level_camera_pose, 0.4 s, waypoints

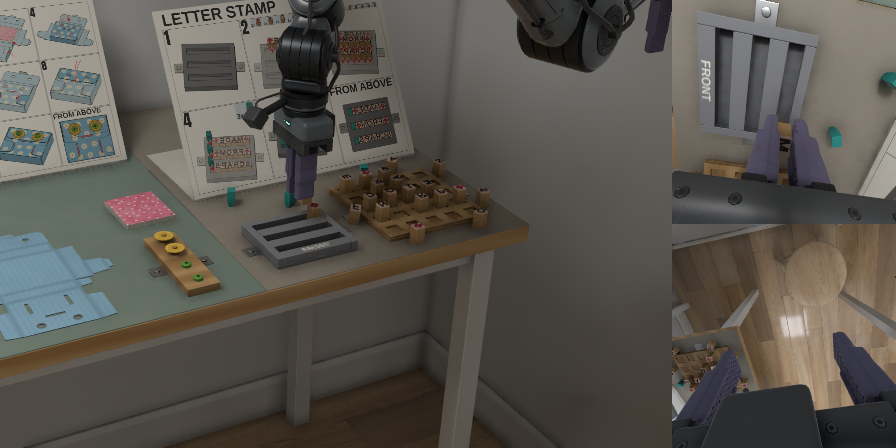R 494 477 1452, 0 100 0, 51 0 -86, 94. L -18 724 1500, 0 100 0, -50 0 86, 15. Base. Camera 794, 2 46 89, 100 -5 0
R624619613500600500551500414094 L495681625500600500450500586015 B500500500

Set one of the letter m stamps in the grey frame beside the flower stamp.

L495682625500600500450500586008
